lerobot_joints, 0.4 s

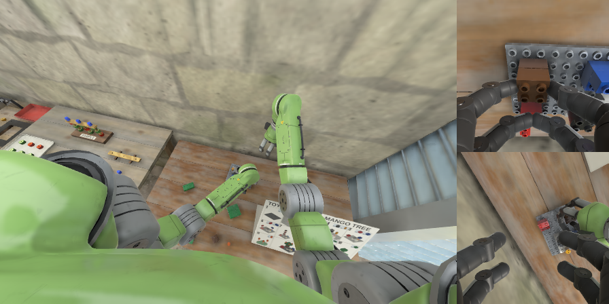R joints -15 6 62 45 119 149 -20, 545 -70 285, 0 0 -100, -90 44 0, 54, tips 19 -35 147, 18 35 147, -18 35 147, -18 -35 146. L joints -34 -16 41 60 12 -80 -35, 468 -6 52, 35 -2 -94, 7 100 0, 25, tips 18 20 146, 18 -21 146, -18 -5 141, -18 5 141. Torso joints 781. Base. Camera 99 18 894, 52 13 -85, 25 -97 0
{"right_j1.pos": -15.2, "right_j2.pos": 5.9, "right_j3.pos": 62.1, "right_j4.pos": 45.1, "right_j5.pos": 119.3, "right_j6.pos": 149.0, "right_j7.pos": -19.6, "right_grip.pos": 43, "right_thumb_x.pos": 18.8, "right_thumb_y.pos": -35.0, "right_thumb_z.pos": 146.5, "right_index_x.pos": 18.4, "right_index_y.pos": 34.6, "right_index_z.pos": 146.6, "right_middle_x.pos": -18.4, "right_middle_y.pos": 34.8, "right_middle_z.pos": 146.5, "right_ring_x.pos": -18.4, "right_ring_y.pos": -34.5, "right_ring_z.pos": 146.3, "left_j1.pos": -33.5, "left_j2.pos": -16.1, "left_j3.pos": 41.1, "left_j4.pos": 60.4, "left_j5.pos": 11.9, "left_j6.pos": -80.0, "left_j7.pos": -34.9, "left_grip.pos": 20, "left_thumb_x.pos": 17.9, "left_thumb_y.pos": 19.8, "left_thumb_z.pos": 145.7, "left_index_x.pos": 18.4, "left_index_y.pos": -21.0, "left_index_z.pos": 145.8, "left_middle_x.pos": -18.4, "left_middle_y.pos": -5.1, "left_middle_z.pos": 140.7, "left_ring_x.pos": -18.4, "left_ring_y.pos": 5.0, "left_ring_z.pos": 140.7, "t1.pos": 781.1, "forward.pos": 0.0, "left.pos": 0.0, "turn_left.pos": 0.0}

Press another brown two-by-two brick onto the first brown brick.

{"right_j1.pos": -15.2, "right_j2.pos": 5.8, "right_j3.pos": 62.3, "right_j4.pos": 45.1, "right_j5.pos": 119.2, "right_j6.pos": 149.1, "right_j7.pos": -19.7, "right_grip.pos": 43, "right_thumb_x.pos": 18.9, "right_thumb_y.pos": -34.8, "right_thumb_z.pos": 146.5, "right_index_x.pos": 18.4, "right_index_y.pos": 34.8, "right_index_z.pos": 146.7, "right_middle_x.pos": -18.4, "right_middle_y.pos": 35.2, "right_middle_z.pos": 146.5, "right_ring_x.pos": -18.4, "right_ring_y.pos": -35.2, "right_ring_z.pos": 146.4, "left_j1.pos": -33.5, "left_j2.pos": -16.4, "left_j3.pos": 41.1, "left_j4.pos": 60.6, "left_j5.pos": 11.8, "left_j6.pos": -80.0, "left_j7.pos": -34.9, "left_grip.pos": 22, "left_thumb_x.pos": 18.1, "left_thumb_y.pos": 21.1, "left_thumb_z.pos": 145.7, "left_index_x.pos": 18.4, "left_index_y.pos": -22.7, "left_index_z.pos": 146.2, "left_middle_x.pos": -18.4, "left_middle_y.pos": -6.3, "left_middle_z.pos": 140.8, "left_ring_x.pos": -18.4, "left_ring_y.pos": 6.2, "left_ring_z.pos": 140.9, "t1.pos": 780.9, "forward.pos": 0.1, "left.pos": 0.0, "turn_left.pos": 0.0}
